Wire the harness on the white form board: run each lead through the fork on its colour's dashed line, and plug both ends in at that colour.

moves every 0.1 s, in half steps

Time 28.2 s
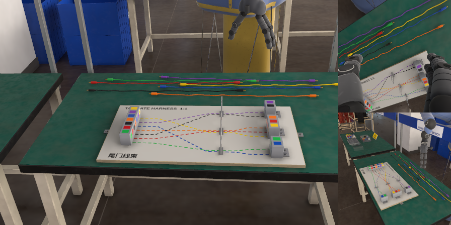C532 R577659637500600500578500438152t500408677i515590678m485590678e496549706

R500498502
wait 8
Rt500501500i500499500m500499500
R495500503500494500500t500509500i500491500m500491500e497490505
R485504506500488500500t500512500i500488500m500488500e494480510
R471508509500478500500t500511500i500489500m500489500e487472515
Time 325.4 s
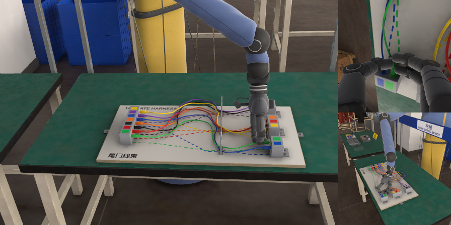C532 R568713530500593464514536592000t500487660i515503660m485510661e483571594

R537486509
R548484512m500482489e543500507
R544482515
hold
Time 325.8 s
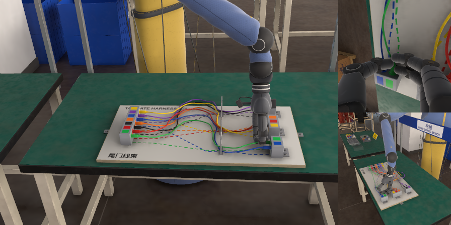C532 R570713530499593464514536592000t500486660i515502661m485510661e486571594

R538484511t500522484m500482488
hold
hold
R538484511
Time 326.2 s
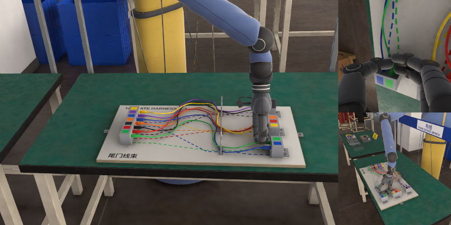C532 R570713530499593464515536592000t500486660i515502661m485510661e487571594

R521488507
R502494504
R500494504
R504494503
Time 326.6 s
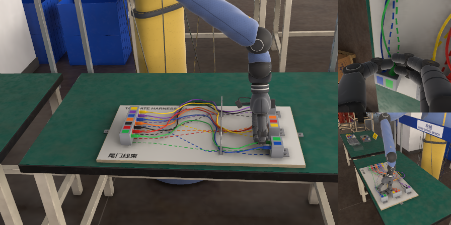C532 R570713530500593464514536592000t500486660i515502661m485510661e485570594

hold
hold
R507494505t500519486i500488490m500484490
Rt500508492i500501495m500495494
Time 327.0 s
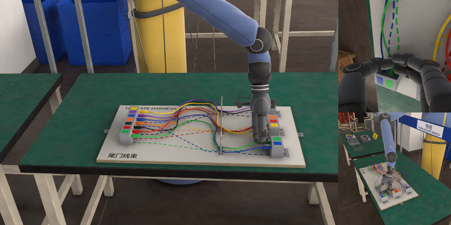C532 R570713530500593464514536592000t500487660i515502661m485510661e484571594

R502494504t500495498i500515499m500508498
Rt500489500i500520500m500513499
Rt500488501i500520501m500514500
R500492504t500491500i500511501m500509501
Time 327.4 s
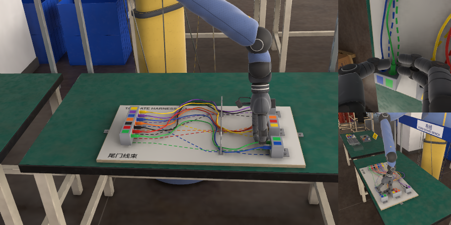C532 R570713530500593464513536592019t500478659i515519660m485520660e484570594

R499486506t500497499i500504500m500503500
R499478510t500500499
R498462512504500500500t500501500i500499500
R498450512510500501500
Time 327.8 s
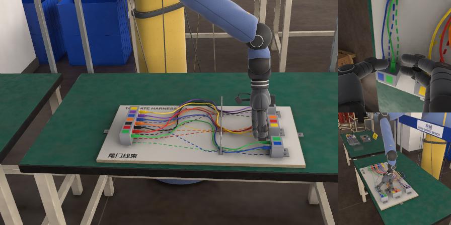C532 R570710531500593464513536592026t500475658i515523660m485523660e482568593

R493438509518500502500
R486434504526500501500
R486440500526500501500e507470495
R488456501520500501500
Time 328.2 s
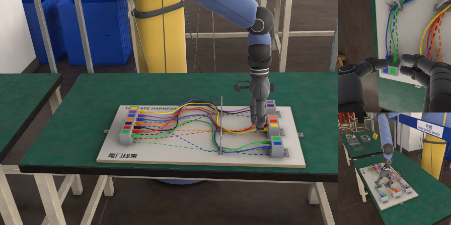C532 R567697532501597478513522597025t500475659i515523660m485523660e479560591

R496474502512500500500
R498490502
hold
hold
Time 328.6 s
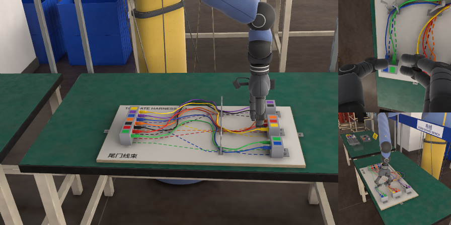C532 R566693533501599485513514598025t500476659i515523660m485523660e480558591

R498484502
R499468506502500500500
R496452519504500501500
R492444535504500501500
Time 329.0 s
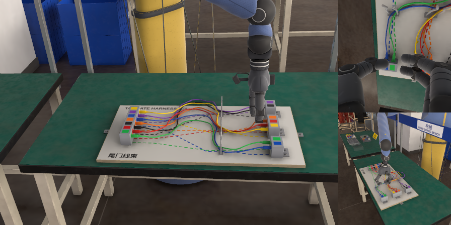C532 R566689533500599486513513598025t500475659i515523660m485523660e477555590

R485444556506500501500
R479452573508500501500
R476456584508500501500
R475460588508500501500
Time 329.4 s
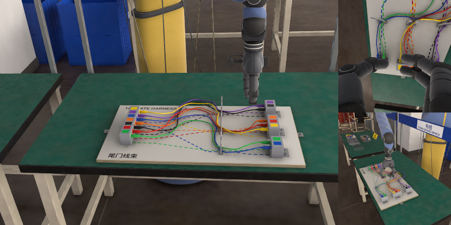C532 R562677548500600491513509599025t500475659i515523660m485523660e467550589

R477460590510500501500e462482499
R477460588510500501500e468482498
R478462583508500501500e468486500
R478466579508500501500
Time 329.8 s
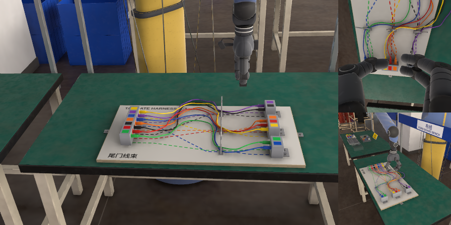C532 R557669567500600496513504599025t500476659i515523660m485523660e457546589

R485470560508500501500
R489484540
R496490519
hold
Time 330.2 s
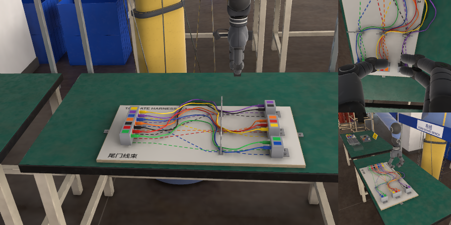C532 R554665576500600499513501599025t500476659i515523660m485523660e453544589

hold
hold
hold
hold
R501496506
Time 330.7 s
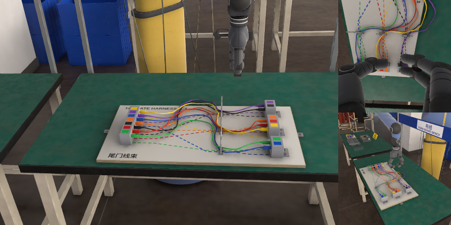C532 R554665576500600500513500599025t500476659i515523660m485523660e453544589

R501496506
hold
hold
R508510499496500500500
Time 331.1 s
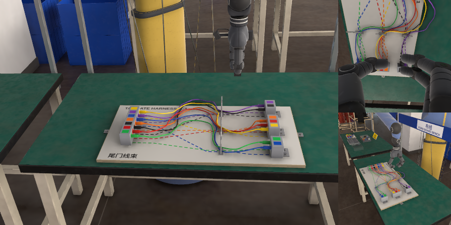C532 R554665576500600499513501599025t500476659i515523660m485523660e453544589

R516524496490500501500
R529544492482500502500
R539560487476500503500
R543572487474500503500e565534502
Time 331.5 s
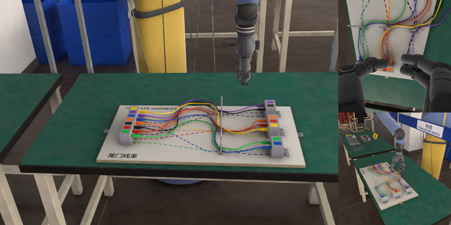C532 R560675573498599488512512599025t500476659i515523660m485523660e462549589

R542572485472500503500
R542570485472500503500
R541570487474500501500
R535566490480500501500
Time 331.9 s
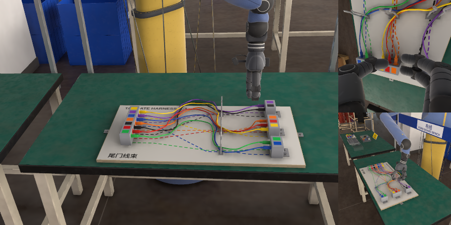C532 R570693568495595469512532594025t500476659i515523660m485523660e478557591

R525556493486500500500
R516540498
R510524501496498499500
R502510502
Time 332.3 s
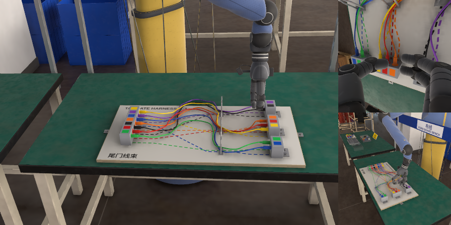C532 R574701567495593464512536593025t500476659i515523660m485523660e485564593

hold
hold
R500510498
R499524494e511514505
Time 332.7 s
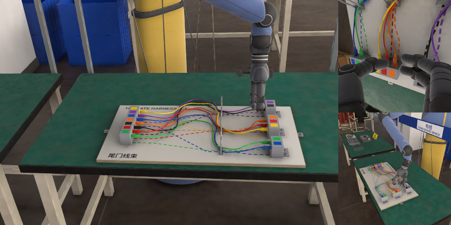C532 R574704567496593464512536593025t500476659i515523660m485523660e485565593

R497530492
R499526492
R499524494500500500500
R499520494
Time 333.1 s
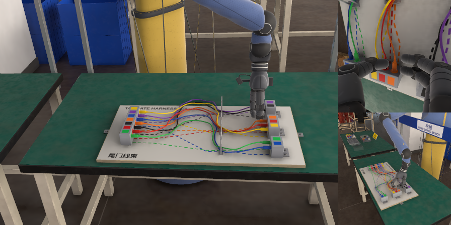C532 R573710564495593464512536593025t500476659i515523660m485523660e486568594

R500516496
R500512498
hold
hold
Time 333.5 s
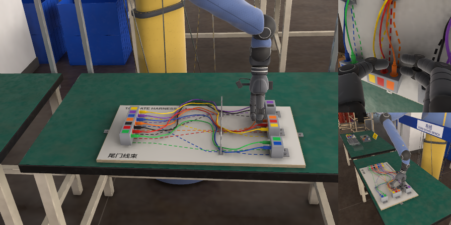C532 R573713563495593464512536593025t500476659i515523660m485523660e487570594

R498496502
hold
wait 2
Rt500505500i500495500m500495500
hold
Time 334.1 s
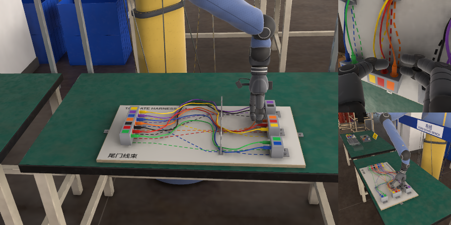C532 R573713563495593464512536593023t500476659i515522660m485523660e487570594

hold
Rt500503500i500495500m500495500
Rt500503500i500495500m500495500
Rt500503500
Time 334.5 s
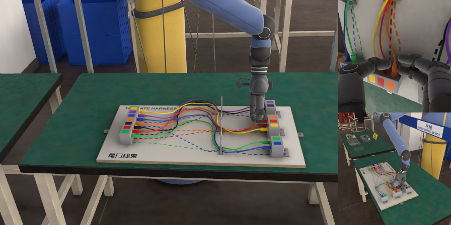C532 R573713563495593464512536593014t500481659i515517660m485517660e487570594

Rt500504500i500495500m500495500
Rt500504500i500495500m500495500
Rt500504500i500495500m500501500
Rt500504500i500495500m500501500
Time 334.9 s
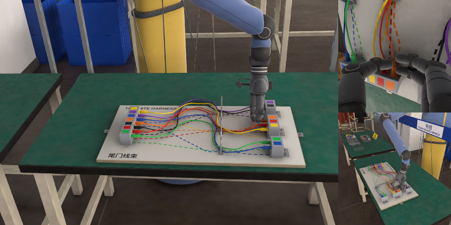C532 R573713564495593464512536593003t500486659i515510660m485513660e487570594

Rt500504500
Rt500504500
Rt500500499i500500499m500499500
Rt500501498i500498499m500497499
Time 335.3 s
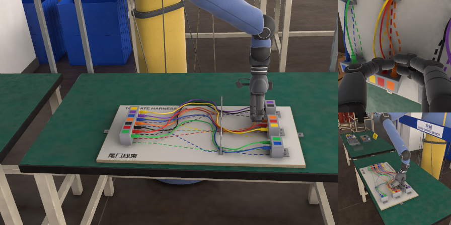C532 R573713563495593464512536593000t500489659i515507660m485515660e487570594

Rt500502498m500496498
Ri500498499
Rt500503498i500498499
R504496503t500504498m500496498
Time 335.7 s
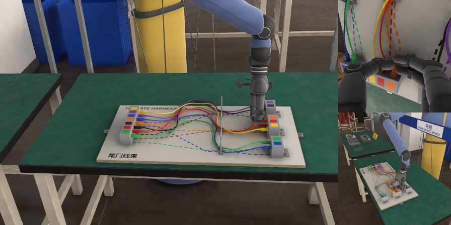C532 R573713563495593464512536593000t500489658i515505659m485514660e487570594

R509492505i500498500
R517490508500500498500i500498499m500495498
R529490508499500492500t500505497
R533488508499498492500t500506496i500498499m500494498
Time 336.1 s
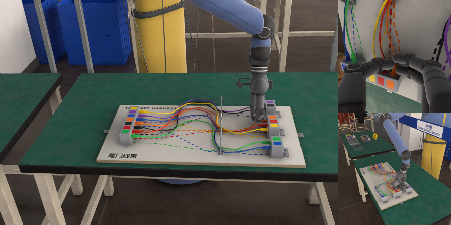C532 R573713564497593464513536592000t500489659i515504658m485513660e486570594

R531486504500492498500i500498499
R531484504501490506500t500508495i500497499m500493497
R533482504499496510500i500497499
R533482508499504508500t500509494m500492496
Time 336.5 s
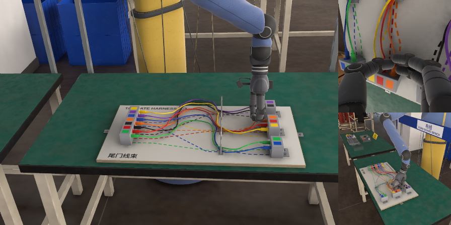C532 R573712564493593464508536593000t500489660i515503658m485513660e490570595

R534482510498510502500t500509494i500496498m500491496
R534486510499510494500t500510493i500496498
R532488510498508488500t500511492i500495498m500490495
R533488508498500488500t500512492
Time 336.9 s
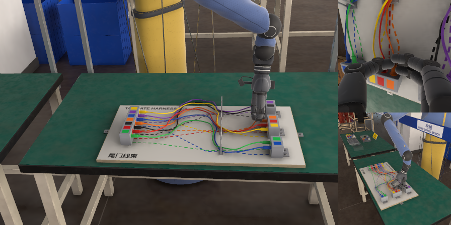C532 R574712564491593465516536592000t500488661i515501658m485512661e491571595

R535486506499492494500t500513491i500495497m500489494
R529488504500490498500t500514491e506492499
R514494502t500514490i500495497m500488494e498494498
R506498501t500515490e488498498
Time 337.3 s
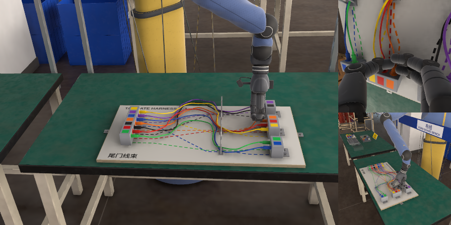C532 R573712564494593464512536592000t500489660i515500658m485513661e489570595

R506498501i500494496m500487493
Rt500515489
Rt500516489i500493496
hold
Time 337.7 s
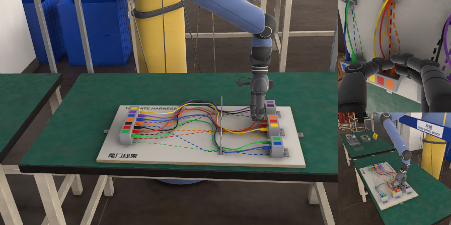C532 R573712564495593464512536592000t500489660i515500658m485513661e488570594

Rt500508495i500497498m500493497
R506496503t500499500i500501500m500499500
Rt500498500i500502500m500501500
Rt500497500i500503500m500503500
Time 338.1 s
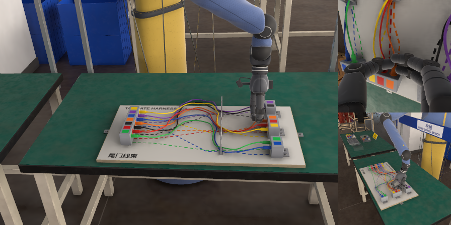C532 R573712564495593464512536592000t500488660i515501658m485513661e488570594

R504496501t500496500i500504500m500505500
Rt500492500i500513501m500508500
R504490503t500485499i500519501m500512499
R505482507t500486499i500517501m500507499
